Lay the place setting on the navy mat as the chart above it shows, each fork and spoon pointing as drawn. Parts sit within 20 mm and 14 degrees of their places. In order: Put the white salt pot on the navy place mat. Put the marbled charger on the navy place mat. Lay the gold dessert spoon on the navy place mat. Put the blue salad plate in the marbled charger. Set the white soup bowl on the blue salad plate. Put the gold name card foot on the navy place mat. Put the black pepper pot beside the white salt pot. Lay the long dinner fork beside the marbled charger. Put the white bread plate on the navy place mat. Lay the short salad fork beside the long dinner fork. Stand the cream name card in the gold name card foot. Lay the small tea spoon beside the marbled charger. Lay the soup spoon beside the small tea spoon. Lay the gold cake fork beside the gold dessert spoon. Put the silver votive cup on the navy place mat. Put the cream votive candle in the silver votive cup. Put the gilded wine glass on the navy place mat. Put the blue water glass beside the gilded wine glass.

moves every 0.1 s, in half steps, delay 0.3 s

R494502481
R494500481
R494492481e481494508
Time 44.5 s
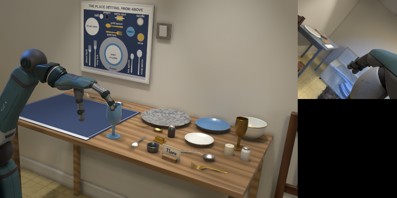C518 R462582471546588486581452465096t515488623i521606624m504606625e381631494

R496484481e479484507
R496476481e477474509
R494466481e479468509
R494458481e483462506
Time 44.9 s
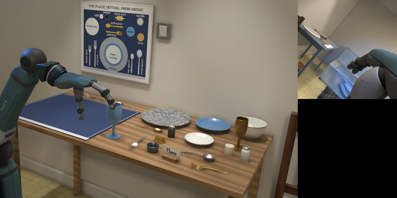C518 R462580471546588486581452465096t515488623i521606624m504606625e381629494

R496452481e494460503
R496450481e496460501
R494458481e485462506
R494462481e479464507
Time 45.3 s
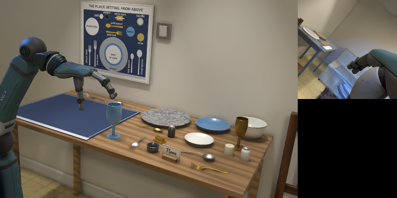C518 R462572471546588486581452465096t515488623i521606624m504606625e381622494

R495464479e475464509
R497464479e475462509
R494460481e477462509
R494458481e481462508
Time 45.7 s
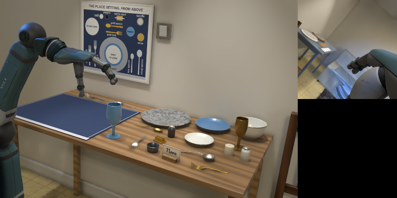C518 R462561471546588486581452465096t515488623i521606624m504606625e383611493

R495460479e479464507
R495464479e475464509
R495462479e477464509
R495462479e477464509
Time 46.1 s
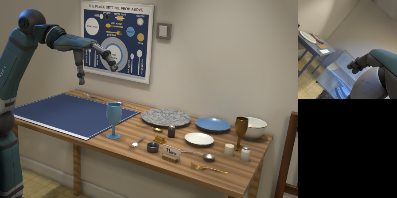C518 R462553471546588486581452465096t515488623i521606624m504606625e383604493

R495464479e474464511
R495462479e477464509
R495462479e475464509
R495462479e474464511
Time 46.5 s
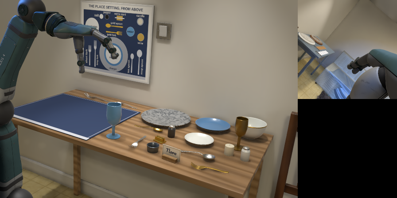C518 R462544471546588486581452465096t515488623i521606624m504606625e384595493

R495462479e474464511
R495460479e477462509
R495462479e474464511
R495460479e477464509
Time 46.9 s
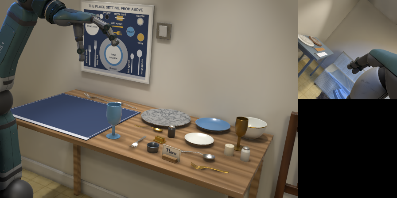C518 R462535471546588486581452465096t515488623i521606624m504606625e383587493

R495462477e474464511
R495464477e472464510
R493462477e472464510
R493466477e464464513
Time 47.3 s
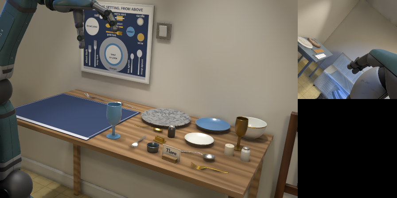C518 R463526471546588486581452465096t515488623i521606624m504606625e384575493

R495476477e457470517
R493486479e462484513
R495494479e472496510
hold
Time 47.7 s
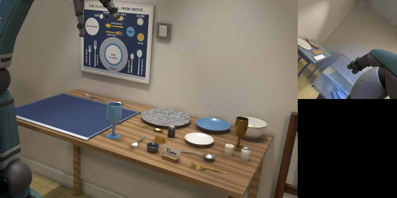C518 R463519471546588486581452465096t515488623i521606624m504606625e383569493

hold
hold
R503504474t500510501i500490501m500489500
R516514472502498502500t500512501i500488501m500488500
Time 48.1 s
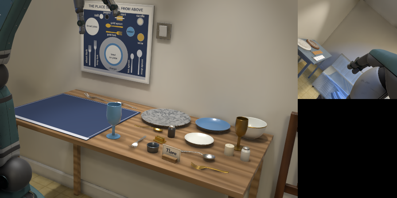C518 R463517471546588486581452465096t515488623i521606624m504606625e381566494

R543538467501496506500t500513501i500487500m500488500
R567564462503494508500t500512500i500489500m500488500
R582580460503494510500t500512500i500489500m500488500
R586586461505494511500t500505500i500495500m500495500
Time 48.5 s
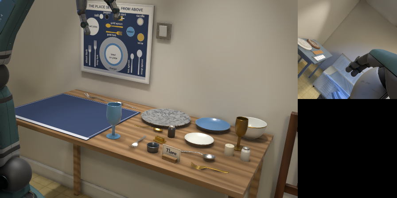C518 R468521470544589487582454466078t515500624i521593625m504594625e382566493

R588586463504494513500t500504500i500496500m500495500
R588588463504494515500m500499500
R587590465504494515500t500510499i500493499m500496499
R585590467504494515500t500502500i500498500m500499500
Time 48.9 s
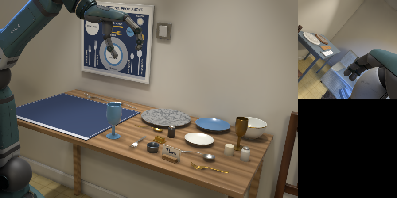C518 R487540467536593491587462469059t515509625i521583625m504584625e386565492

R585590469504492515500t500509499i500494499m500495499
R585592471504492515500t500497500i500503500m500500501
R582592472504494517500m500501500
R582594474504494517500
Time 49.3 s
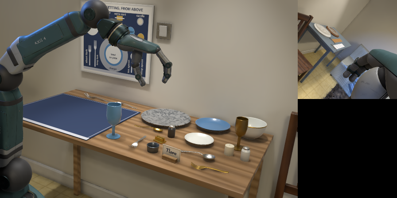C518 R507560465525597494592474472048t515516624i521578625m504581625e397565488

R576600476504494515500
R568606477504494515500
R555610477504494513500
R543612479503496510500
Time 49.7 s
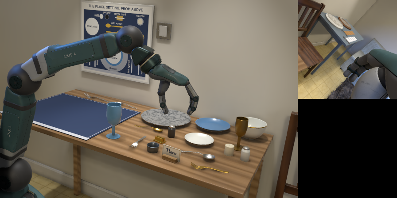C518 R523578464514599497596485475053t515513624i521581625m504582625e410566485

R524610483503496506500
R508602483503496504500
R492574483502498500500
R482544484
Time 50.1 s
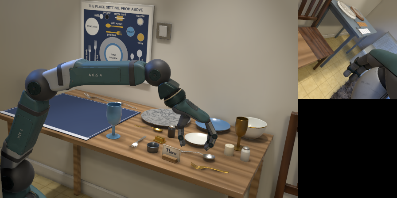C518 R536604463504600499597496477054t515513624i521581625m504582625e420569483

R482518484
R493510479
hold
hold
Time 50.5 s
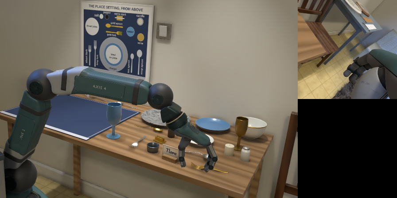C518 R537618464503600499597497478054t515513624i521581625m504582625e418568484

hold
hold
R503508478
Re490490503
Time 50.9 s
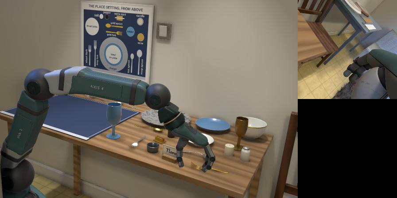C518 R536618464503600499597497478054t515513624i521581625m504582625e420569483

hold
Re488482502
Re490480503
Re494480501
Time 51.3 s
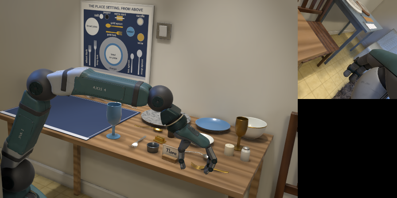C518 R537620464502600499597497478054t515513624i521581625m504582625e421569483

Re500482500
Re506482499
R490498481e512480498
Re517480496
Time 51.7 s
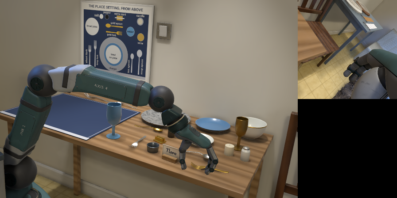C518 R538620464502600499597498478054t515513624i521581625m504582625e419565483

Re517478496
Re517478496
Re514474498
Re512472498
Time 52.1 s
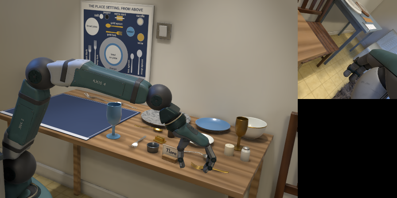C518 R536619464503600499597497478054t515513624i521581625m504582625e418560484

Re510468497
Re508466499
Re506464499
R497504479e506464499
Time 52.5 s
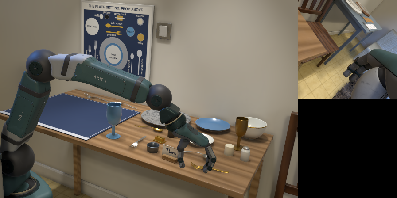C518 R537619464503600499597497478054t515513624i521581625m504582625e420554483

Re506462499
Re508462499
Re510462497
Re512464498
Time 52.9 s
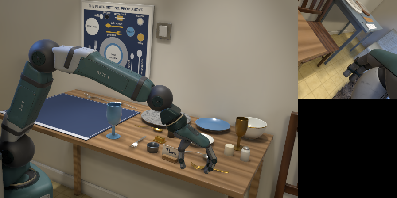C518 R537619464503600499597497478054t515513624i521581625m504582625e422547483

Re517466496
Re521468497
Re523468495
Re527470493
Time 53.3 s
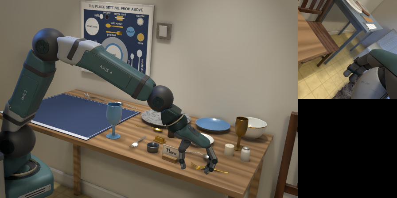C518 R537620464502600499597497478054t515513624i521581625m504582625e424536482

Re529472494
Re529474494
Re531474494
Re531474494
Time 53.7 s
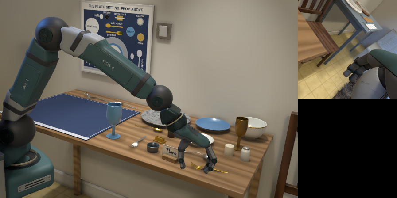C518 R537619464503600499597497478054t515513624i521581625m504582625e426530482

Re531474494
Re531474494
Re531476494
Re531478494
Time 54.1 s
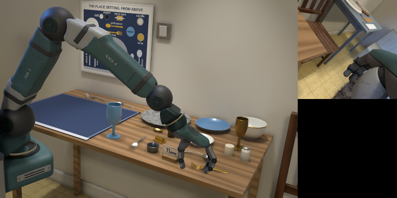C518 R537619464503600499597497478054t515513624i521581625m504582625e430523481

Re531478494
Re533478492
Re533478492
Re533480492
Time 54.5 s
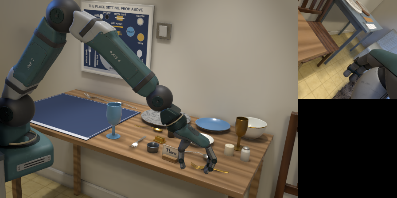C518 R537619464503600499597497478054t515513624i521581625m504582625e434516480

Re533482492
Re533482492
R495500479e533482492
Re533484492
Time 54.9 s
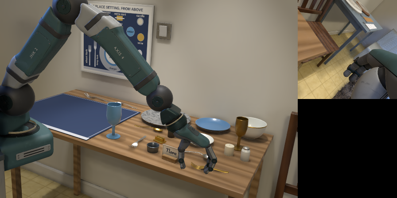C518 R537619464503600499597497478054t515513624i521581625m504582625e439510479

Re533486492
Re533486492
Re533486492
Re533488492
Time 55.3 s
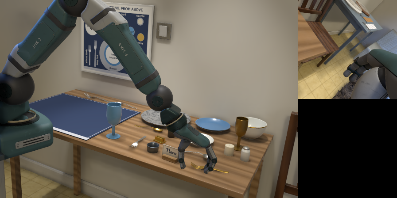C518 R537619464503600499597497478054t515513624i521581625m504582625e445503478

Re531490494
Re527494493
R495500479e523496495
Re523496495
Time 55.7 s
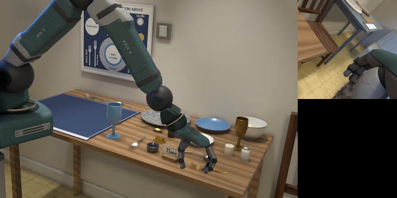C518 R537619464503600499597497478054t515513624i521581625m504582625e449499477

Re521498495
Re519500496
Re519500496
hold
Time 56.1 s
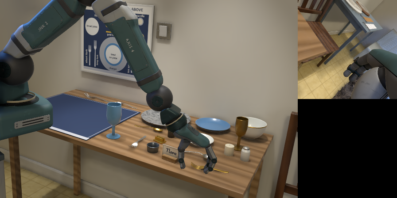C518 R537619464503600499597497478054t515513624i521581625m504582625e453496476

Re516502498
hold
Re514502498
hold
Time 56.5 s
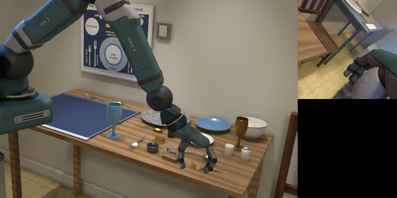C518 R537619464503600499597497478054t515513624i521581625m504582625e455495475

hold
hold
hold
hold
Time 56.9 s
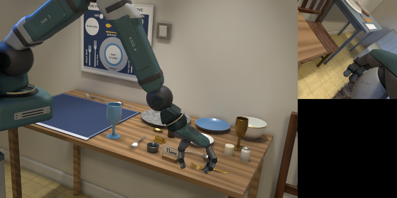C518 R537619464503600499597497478054t515513624i521581625m504582625e456494475

R495484479
R498472482502498500500
R512478485504496503500
R526496489503496504500
R522516487503496504500
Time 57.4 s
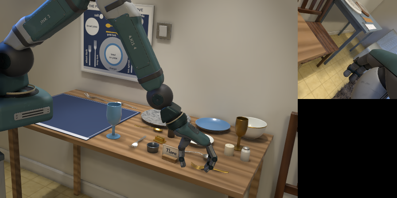C518 R537616464502600499597497478054t515513624i521581625m504582625e455492476

R508528483
R498522482
R494508481
hold
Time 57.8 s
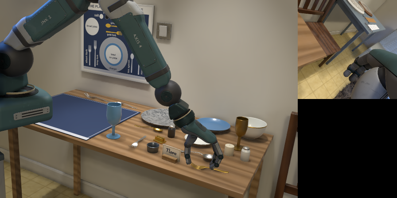C518 R542618465499600499598501479054t515513624i521581625m504582625e458495476

hold
B501500499
B505500491
B513500476
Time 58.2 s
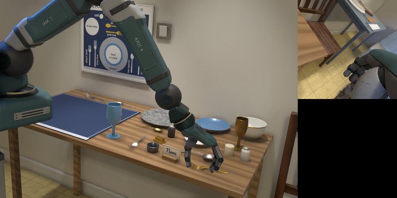C518 R542619465500600499598500479054t515513624i521581625m504582625e458496476

R497502479 B523499460
R501506478 B531498446
B537498438
R507512475 B540498434
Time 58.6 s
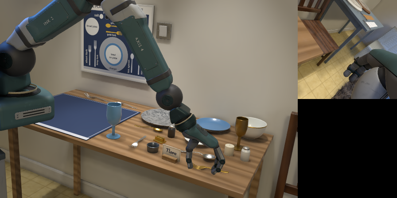C518 R543618459500600499596500473054t515513624i521581625m504582625e462496475

B539498433
B537498436
B532498446
B524499458
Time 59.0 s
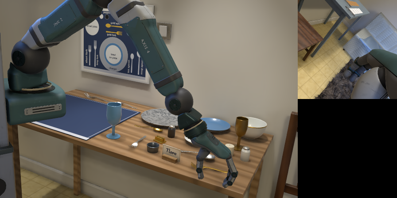C518 R547618442500600499590500457054t515513624i521581625m504582625e472499471

B515499474
R475488493 B508499490
B510499500
B523500502
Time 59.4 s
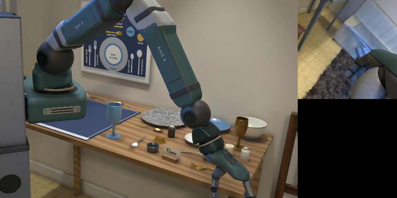C518 R554622422498600500582502443054t515513624i521581625m504582625e480499465

B539500501
B549500500
B554500500
B552500500
